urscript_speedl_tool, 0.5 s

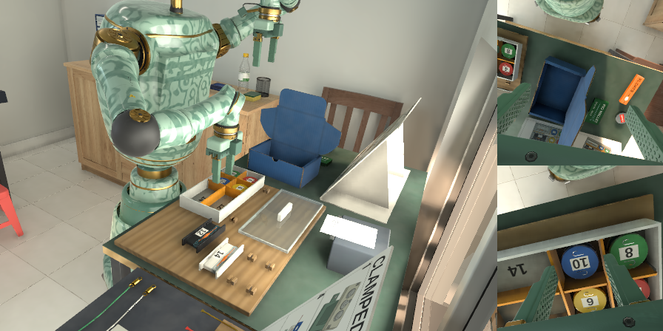R -28 462 877, 0 100 1, 49 -1 87, 54. L 67 182 1142, 0 100 0, 43 0 90, 110. Camera 519, 4 44 90, 100 -10 0

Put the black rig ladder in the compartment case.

speedl(in_tool([-0.006, -0.011, -0.027, 0.00, 0.00, 0.00]), a=5) # right
rq_move(129) # right
speedl(in_tool([0.000, 0.000, 0.000, 0.00, 0.00, 0.00]), a=5) # left
rq_move(0) # left
